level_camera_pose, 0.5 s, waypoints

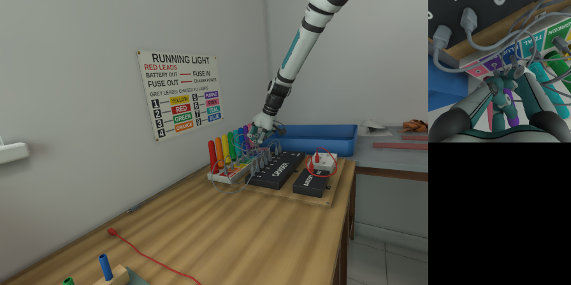R 153 247 863, -37 89 27, -82 -45 36, 23, tips 0 31 92, 8 -1 141, 9 -6 122, 7 -15 110, -14 -3 145. Base. Camera 319, -3 24 97, 99 13 0
R538562466463589527418455536023t500500500i500500500m500500500r500500500l500500500 B500500500

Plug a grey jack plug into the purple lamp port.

R537562467463589527419455538023t500497508i489500493m496496495r506497489l510502494
